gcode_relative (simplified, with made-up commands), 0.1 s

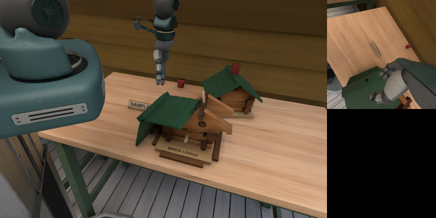R 351 173 1056, -24 -55 -80, 32 73 -60, 51, tips 15 14 124, 21 80 125, 4 80 125. Base. Camera 132 -428 1375, 30 76 -57, 93 -35 2

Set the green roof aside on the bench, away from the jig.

G91 G1 X-2.5 Y-0.2 Z-1.8 A0.0 B0.0 C4.2 S51.8
